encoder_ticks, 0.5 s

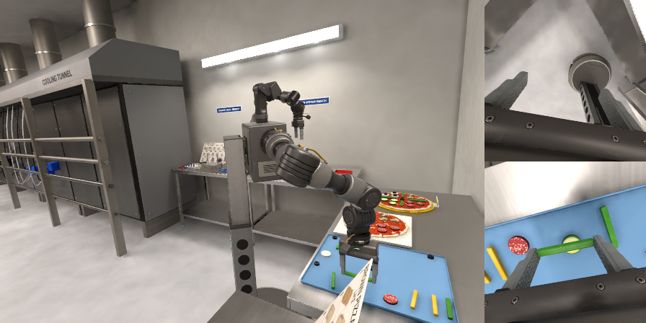R joints 84 100 -114 112 -62 -10 50, 231 -606 63, 0 0 -100, -76 65 0, 83. L joints -11 136 21 124 -65 39 147, 377 414 412, 0 0 -100, 0 -100 0, 110. Torso joints 844. Base. Camera -178 -1303 624, 8 98 -20, 99 -10 -8
3006,3187,752,3321,1342,1936,2612,83,1925,3593,2291,3463,1313,2487,3718,110,844,0,0,2048

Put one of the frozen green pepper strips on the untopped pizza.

3004,3020,818,3480,1246,1886,2941,82,1925,3593,2290,3462,1313,2487,3717,110,844,0,0,2048
